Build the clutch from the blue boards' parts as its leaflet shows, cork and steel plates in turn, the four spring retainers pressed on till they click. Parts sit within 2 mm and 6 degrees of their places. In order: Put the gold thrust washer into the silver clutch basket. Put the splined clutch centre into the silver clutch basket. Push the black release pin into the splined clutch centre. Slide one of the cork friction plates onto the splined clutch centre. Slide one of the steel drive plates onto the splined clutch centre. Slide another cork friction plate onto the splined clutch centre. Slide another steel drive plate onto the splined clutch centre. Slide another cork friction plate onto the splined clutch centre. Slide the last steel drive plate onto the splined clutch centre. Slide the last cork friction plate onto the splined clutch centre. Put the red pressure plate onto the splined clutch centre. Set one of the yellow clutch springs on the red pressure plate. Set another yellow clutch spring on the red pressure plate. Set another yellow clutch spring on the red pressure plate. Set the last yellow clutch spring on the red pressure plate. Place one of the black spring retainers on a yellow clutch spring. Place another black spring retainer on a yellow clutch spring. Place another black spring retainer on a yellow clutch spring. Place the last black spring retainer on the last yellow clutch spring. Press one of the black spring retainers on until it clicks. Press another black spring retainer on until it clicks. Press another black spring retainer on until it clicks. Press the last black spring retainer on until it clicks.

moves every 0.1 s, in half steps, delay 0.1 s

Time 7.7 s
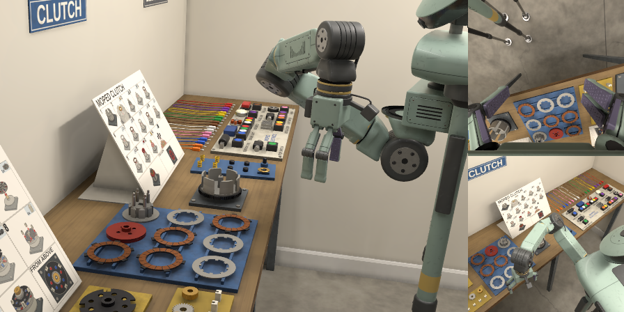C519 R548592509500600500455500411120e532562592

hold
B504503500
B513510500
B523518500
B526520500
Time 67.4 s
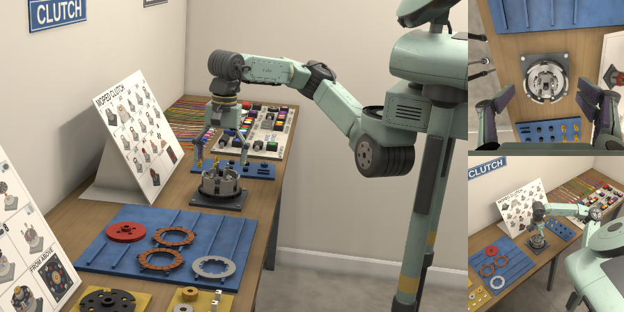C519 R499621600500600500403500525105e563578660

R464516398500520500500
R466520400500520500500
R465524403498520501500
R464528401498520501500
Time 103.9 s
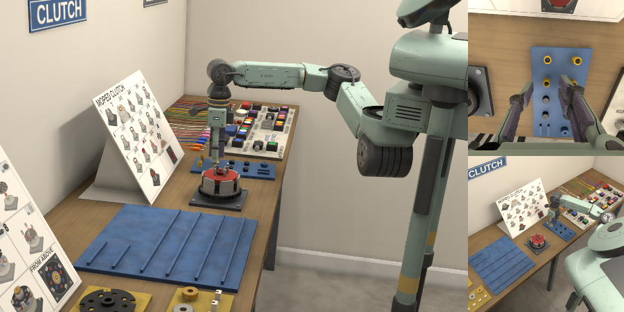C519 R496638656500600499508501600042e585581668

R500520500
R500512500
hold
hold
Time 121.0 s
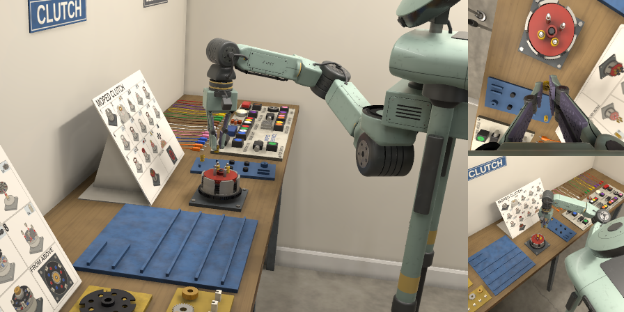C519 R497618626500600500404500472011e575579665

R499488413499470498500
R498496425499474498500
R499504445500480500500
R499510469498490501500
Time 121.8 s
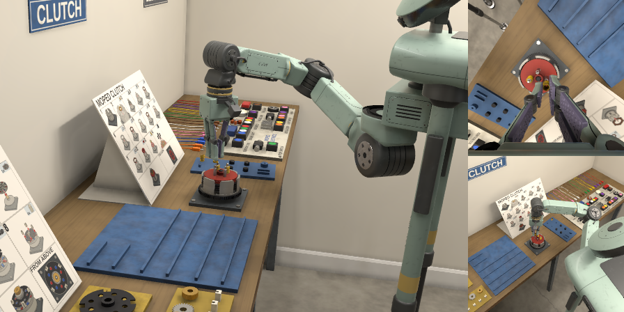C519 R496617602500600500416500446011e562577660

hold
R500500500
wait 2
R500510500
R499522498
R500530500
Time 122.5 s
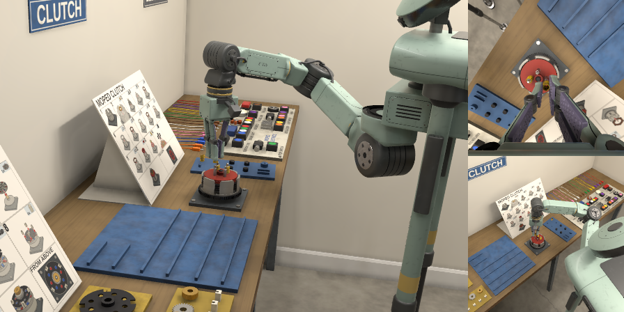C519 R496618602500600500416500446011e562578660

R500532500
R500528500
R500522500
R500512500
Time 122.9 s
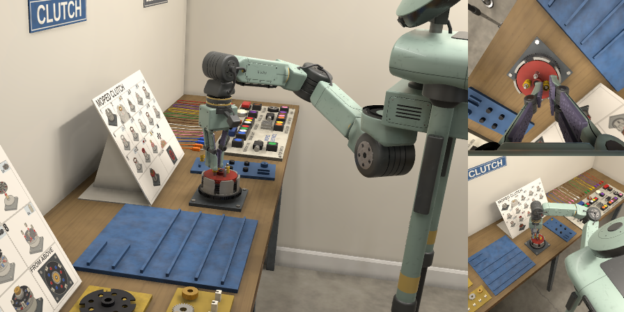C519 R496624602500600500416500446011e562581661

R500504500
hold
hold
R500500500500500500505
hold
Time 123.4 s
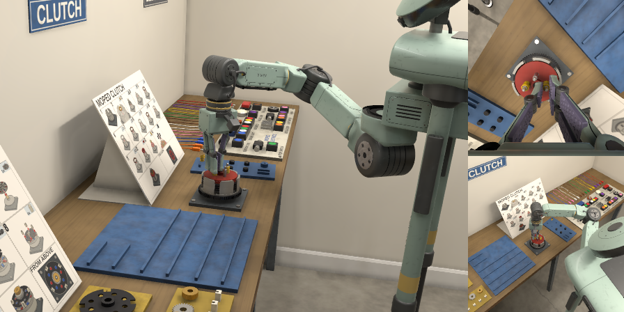C519 R496626602500600500416500446011e562582661

hold
hold
R500492500
R500476500
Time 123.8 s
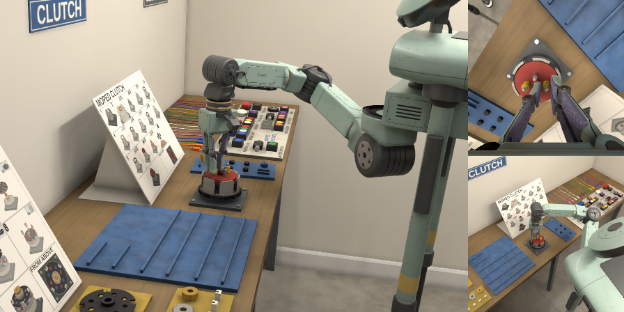C519 R496626602500600500416500446016e562582661

R498464513500496500500
R495458536500492500500
R491468563500488500500e526494509
R487496586500486500500e543488513
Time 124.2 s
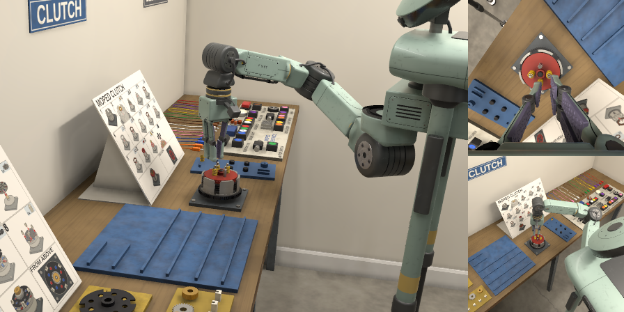C519 R495618607500600500418500442016e563579661

R485516598501484502500e543498516
R484524604501484502500e534518518
R484528604500482500500e526528517
R485528601502484499500e525510510
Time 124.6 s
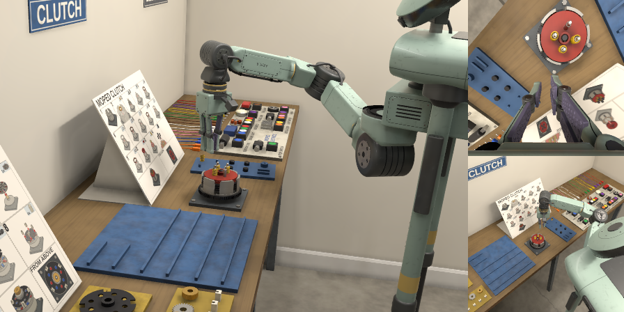C519 R492620626500600500425500434016e571580664

R485528601503484500500e524498506
R483526602501484502500e518504505
R485526601501484502500
R485526598501484502500
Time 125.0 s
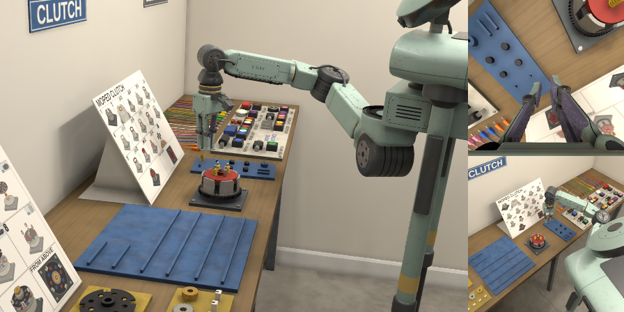C519 R489627651500600500434500425016e576582666

R486524587501486502500
R487520573501488502500
R491520550503490500500
R495520528
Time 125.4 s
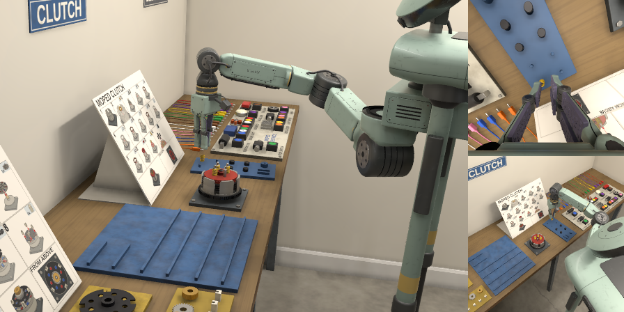C519 R486632669500600499442499418016e575587667

R498514510
hold
R500502500500500500500
R500500500
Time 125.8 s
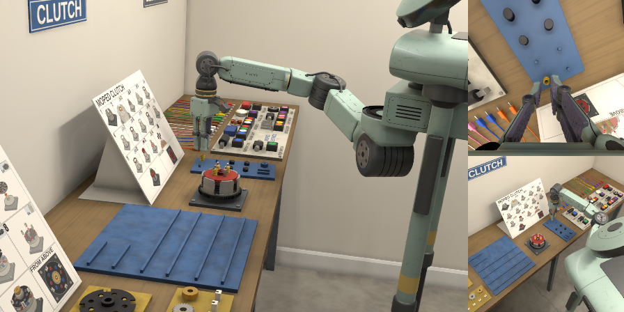C519 R486634671500600500443500418016e575588667

hold
hold
R500516500500500500505
R500530500
R500532500
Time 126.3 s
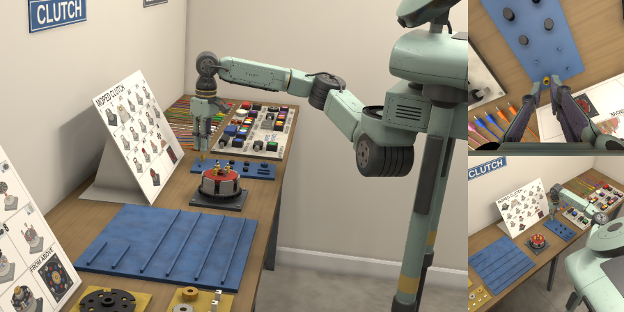C519 R486634671500600500443500418016e575589668

R499526498
R499514498
hold
hold
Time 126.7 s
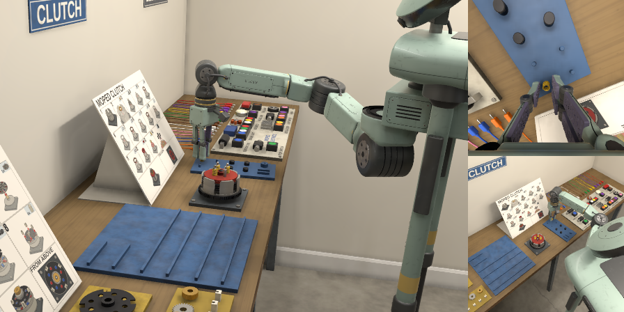C519 R486641671500600500443500418021e575591668

R500500500500500500488
hold
hold
hold
R500498500
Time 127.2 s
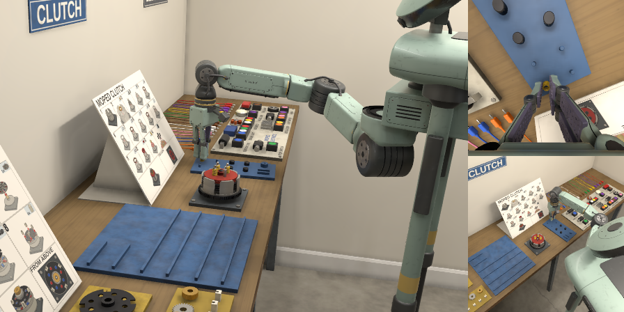C519 R486641671500600500443500418012e575591668

R500484500
R500470497500496500500
R504456480500484500500
R510452460500474500500
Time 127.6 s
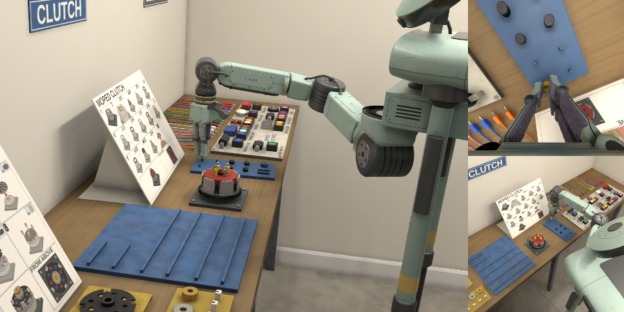C519 R486638671500600500444500417011e575590668

R515458441500468500500
R516468430500464500500
R516474427500464500500
R518476426499466498500
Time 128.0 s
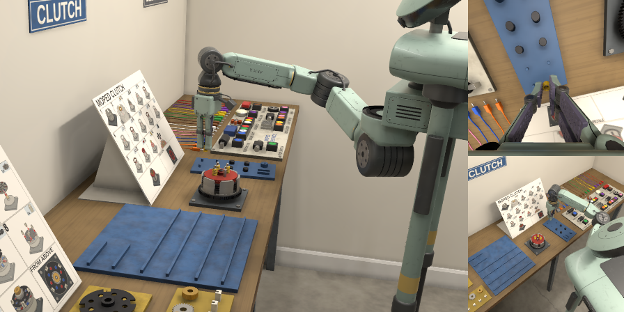C519 R488629659500600501465500406011e577586667

R519476425499466498500
R518476426500466500500
R516474425498464501500
R516476427499466498500
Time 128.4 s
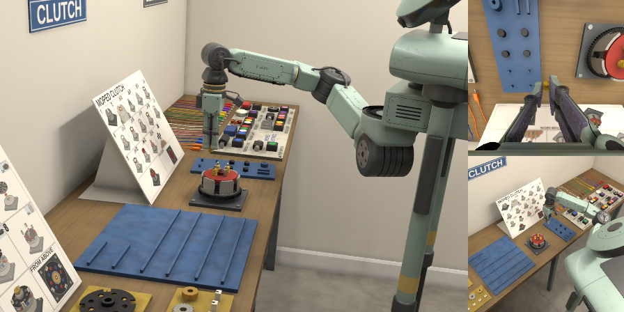C519 R492624643499600501491501400011e577583667

R518476426499466498500
R516476425499466498500
R518478423499464498500
R518482423499464498500
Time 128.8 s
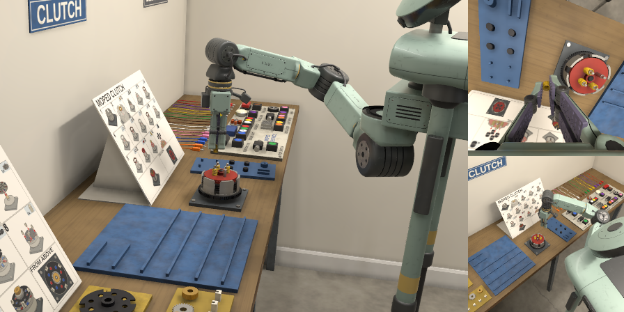C519 R496618627499600501516501401011e574581665

R518488423499466498500
R519494425500466500500
R516496430498468501500
R512500441497474500500
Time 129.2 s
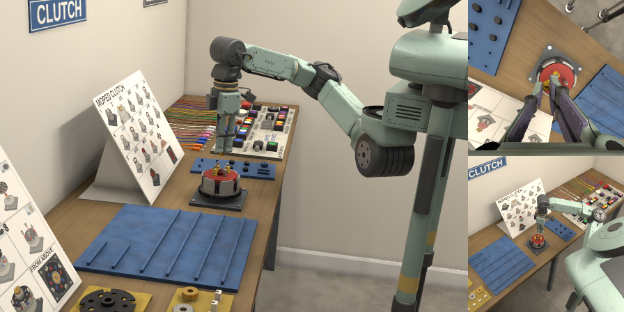C519 R500615610500600501542501409011e568580663

R510508462499484498500
R504514480500492500500
hold
hold
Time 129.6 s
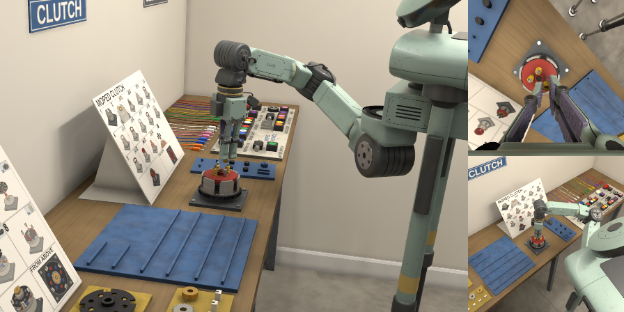C519 R502617601499600500554501416011e564580662

R500500500
hold
hold
R500512500
R501522502
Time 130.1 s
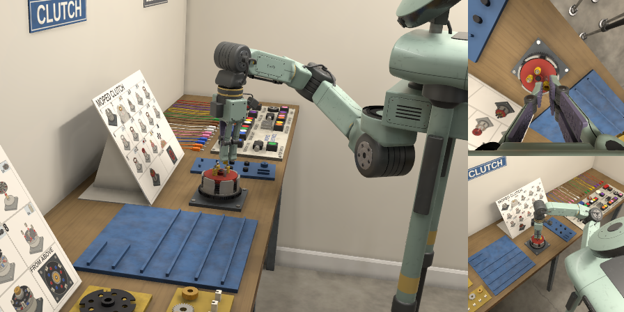C519 R502617601499600500554500416011e564581662

R501530502
R500530500e504508505
R500528500
R500524500
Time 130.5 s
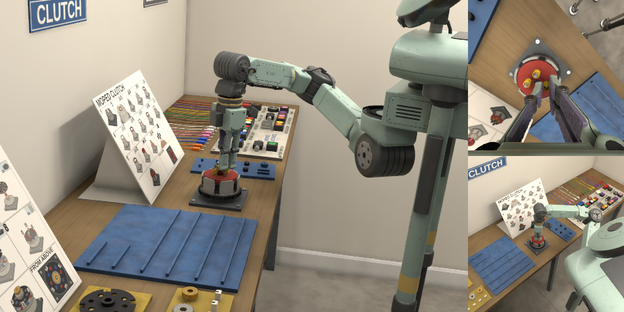C519 R502623601499600500554500416011e565583663

R500514500
hold
hold
R500500500500500500505
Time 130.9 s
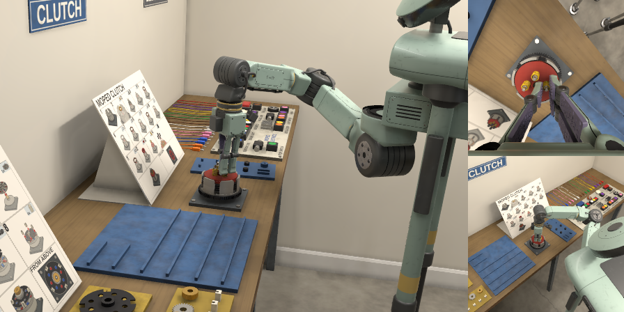C519 R502626601499600500554500416011e565584663

hold
hold
hold
R500492500
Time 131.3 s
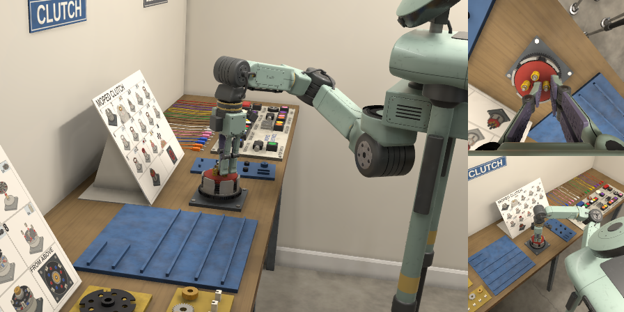C519 R502626600499600500554500416016e565584663

R500478500
R504464510500506500500
R508456527500518500500
R514466549500528500500
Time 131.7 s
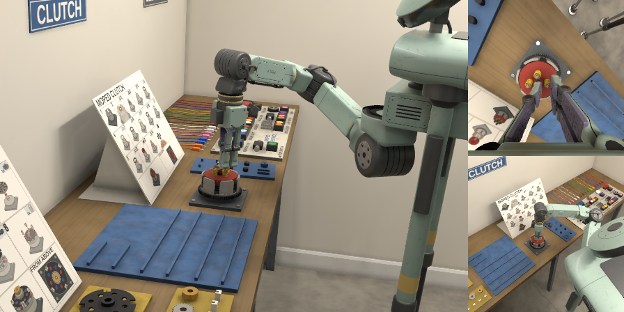C519 R503620602499600500551500414016e565582663

R520490565499534498500
R523512575499536498500
R523520578500536500500
R523524578502536499500e567508516
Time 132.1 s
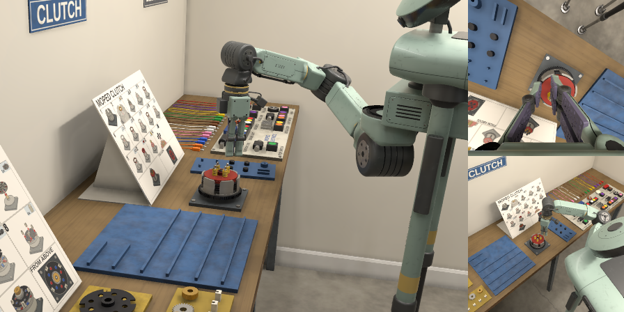C519 R507618614500600499531500405016e576582666

R523528575502536499500
R523528575500536500500
R522528574500536500500
R522528574503536500500
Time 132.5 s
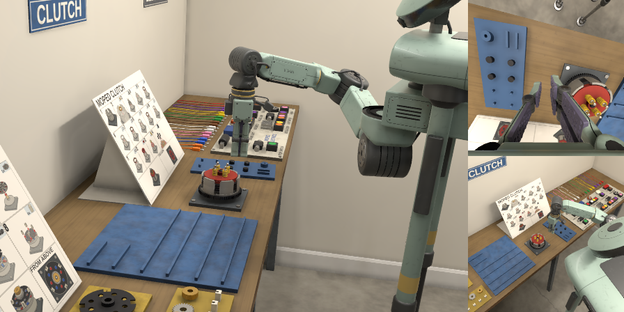C519 R512625633500600499501499400016e591585670

R522528574503534500500
R522528571500534500500
R518526564500530500500
R514522546500522500500
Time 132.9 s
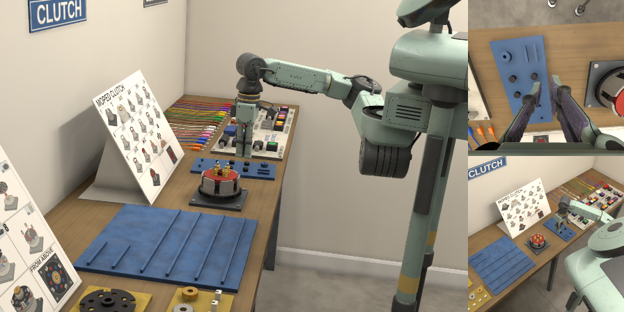C519 R517631649500600500475500403016e602589671

R507520526500512500500
R504516510502506499500
hold
R500500500
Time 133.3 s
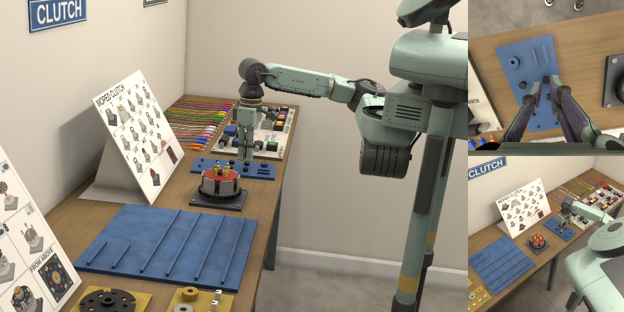C519 R518635654500600500467500406016e605591671

hold
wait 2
R500510500500500500507
R498524501
R498534501
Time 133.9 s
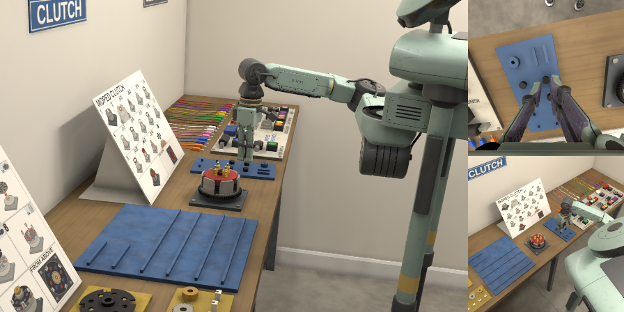C519 R519635654500600500467500406017e605591671

R500536500
R500528500
R500520500
hold
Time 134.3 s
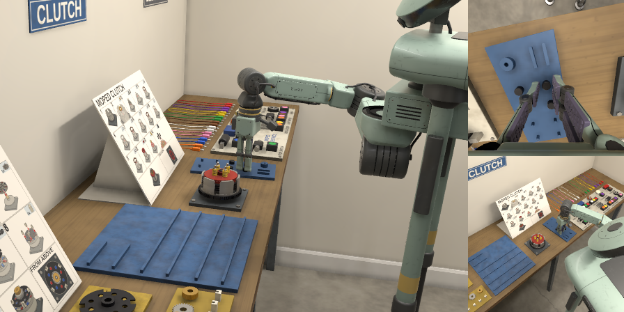C519 R518642654500600500467500406023e606595671

hold
R500500500
hold
R500500500500500500489
hold
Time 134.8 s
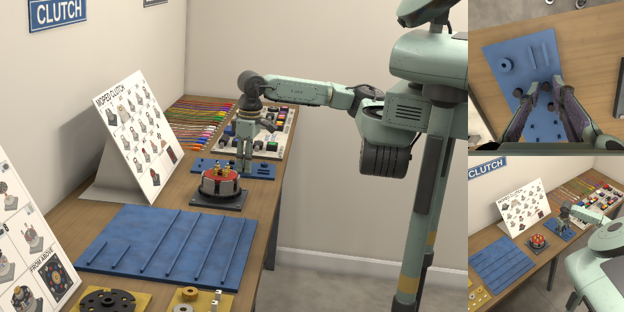C519 R518644654500600500467500406023e606596671

hold
hold
R500498500
R500486500500496500500
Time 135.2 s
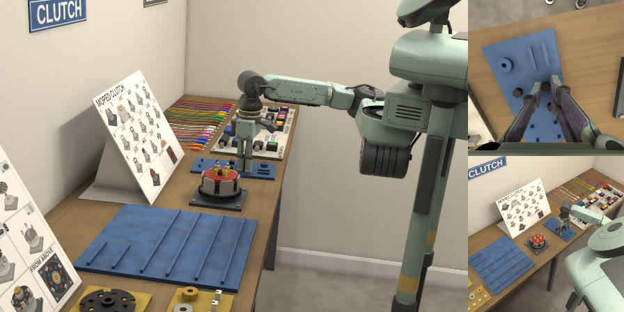C519 R518644654500600500467500406015e606596671

R499470498500492500497
R494454484500482500500
R491444465500474500500
R485450447500468500500
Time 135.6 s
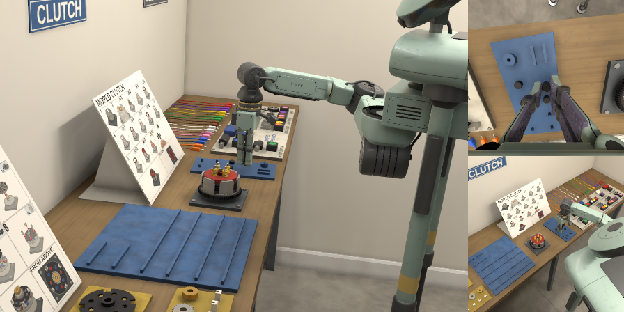C519 R518636652500600500476500403015e604593671

R479460431500464500500
R477466425500464500500
R477466425500466500500
R477464425500466500500
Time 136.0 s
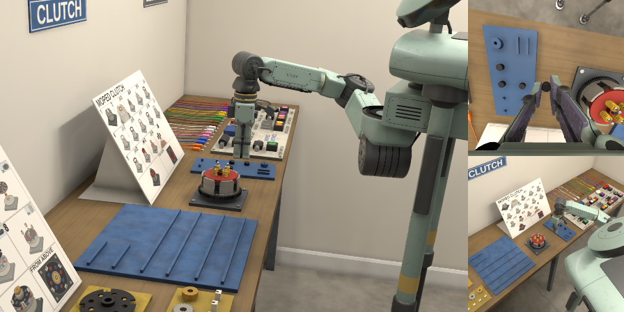C519 R513627637500600501502501400015e596588671

R480468425499466498500
R478470423497466500500
R475472423498466501500e440478483
R476480420500466500500e438478480
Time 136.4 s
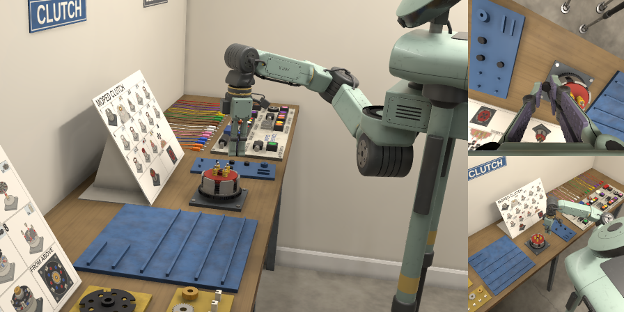C519 R508620620500600500528500404015e583584668

R477490425500468500500
R479496431498470501500
R483500441498474501500
R488508462500484500500
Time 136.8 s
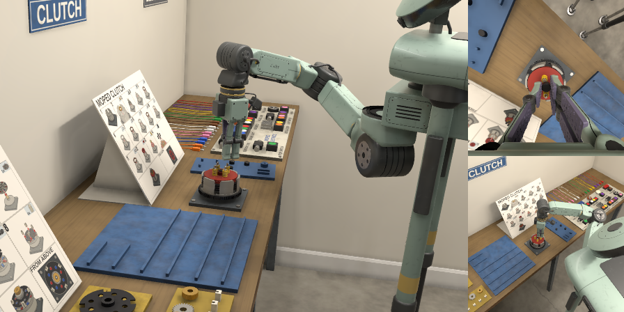C519 R504618606500600500547501412015e569580664

R494514481499494498500
hold
R500502500498500501500
hold
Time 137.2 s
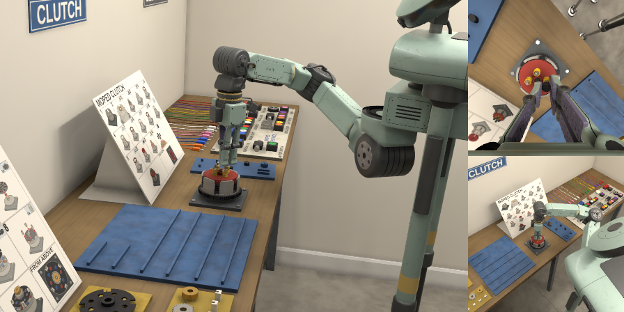C519 R502620601500600500554500416015e564581662

hold
hold
R500508500
R501516502
R501518502
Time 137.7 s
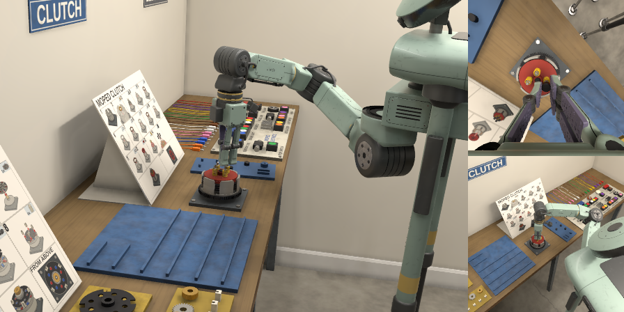C519 R502620601500600500554500416015e565582662

R500514500
hold
hold
hold
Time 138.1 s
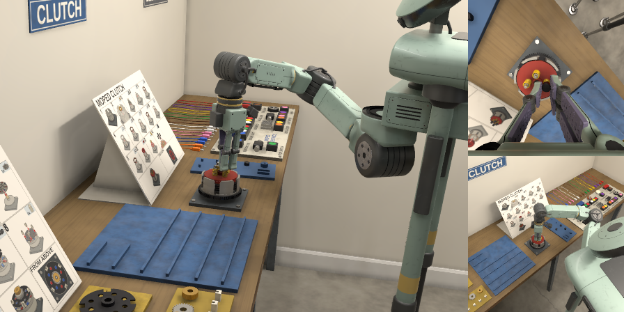C519 R502623601499600500554500416015e565583663

R500500500500500500506
hold
hold
hold
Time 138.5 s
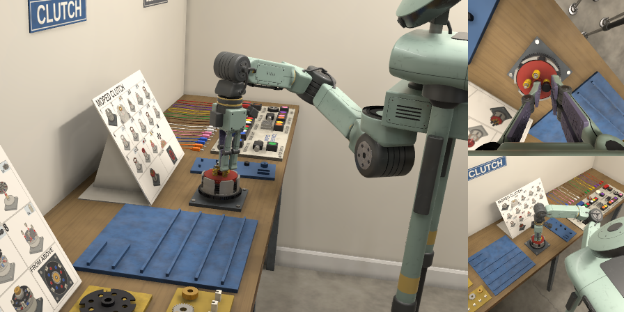C519 R502623601499600500554500416021e565583663

R500492500
R500474500500502500500
R500466516500512500500
R503472540500526500500
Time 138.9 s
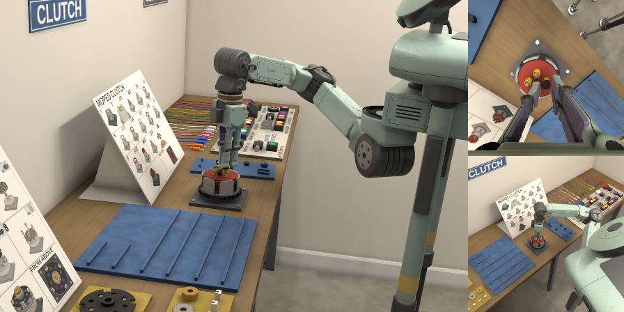C519 R502620601499600500552500415021e565582663

R507486560502536499500
R507502571500538500500e550494515
R506514574500538500500
R506520574500538500500
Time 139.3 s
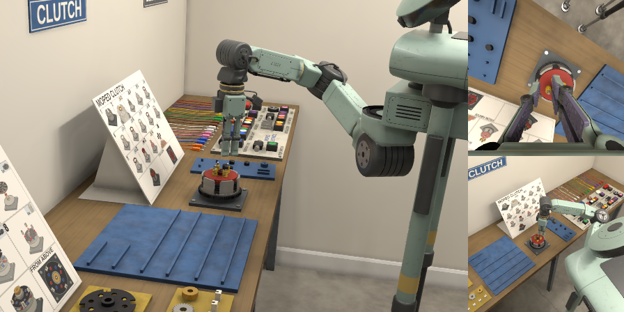C519 R503617612500600500532500405021e573580665

R505524573500538500500
R506526574500538500500
R508528573502538499500
R507528571502538499500
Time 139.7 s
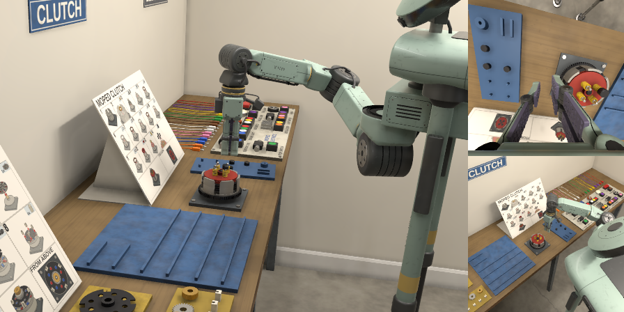C519 R505623630500600499500499400021e583583668

R505528570501538502500
R507528571501538502500
R505526567500536500500
R506526564500534500500
